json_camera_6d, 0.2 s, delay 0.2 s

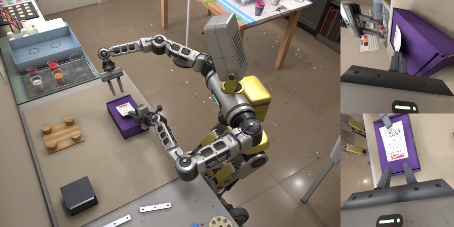R -277 -115 1568, 30 92 25, -87 37 -32, 35. L -197 0 1498, -70 -18 69, 17 89 41, 0. Base. Camera 1196, 0 -69 -72
{"right": {"position": [-0.277, -0.115, 1.568], "rotation": [0.391, 0.124, -0.912, -0.870, 0.371, -0.323], "gripper": 0.035}, "left": {"position": [-0.197, 0.000, 1.498], "rotation": [0.695, -0.408, 0.592, 0.174, 0.894, 0.412], "gripper": 0.000}, "base": [0.000, 0.000, 0.000]}

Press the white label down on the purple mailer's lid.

{"right": {"position": [-0.273, -0.108, 1.564], "rotation": [0.391, 0.124, -0.912, -0.870, 0.371, -0.323], "gripper": 0.035}, "left": {"position": [-0.197, 0.000, 1.498], "rotation": [0.694, -0.408, 0.592, 0.174, 0.894, 0.413], "gripper": 0.000}, "base": [0.000, 0.000, 0.000]}
